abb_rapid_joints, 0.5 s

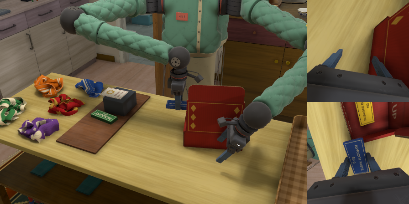R joints 96 27 -103 108 -89 79 -10, 700 19 113, 0 0 -100, 100 0 0, 49. L joints 83 40 -92 75 -63 72 -59, 908 202 61, -14 -50 -85, -99 0 16, 90. Torso joints 593. Base. Camera 1838 185 825, -83 -20 -52, -21 98 -4
T_ROB_R: MoveAbsJ [95.9,27.2,-103.0,107.9,-88.9,78.6,-10.0], vmax, fine, tool0;
T_ROB_R: g_MoveTo 48.7;
T_ROB_L: MoveAbsJ [82.6,40.1,-92.4,75.3,-63.3,72.1,-59.1], vmax, fine, tool0;
T_ROB_L: g_MoveTo 89.9;
Set_torso [593.5];
Set_base [0.0,0.0,0.0];

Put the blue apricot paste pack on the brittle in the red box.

T_ROB_R: MoveAbsJ [94.6,15.6,-101.8,98.2,-87.6,78.7,-10.7], vmax, fine, tool0;
T_ROB_R: g_MoveTo 46.7;
T_ROB_L: MoveAbsJ [82.6,40.0,-92.4,75.4,-63.4,72.1,-58.9], vmax, fine, tool0;
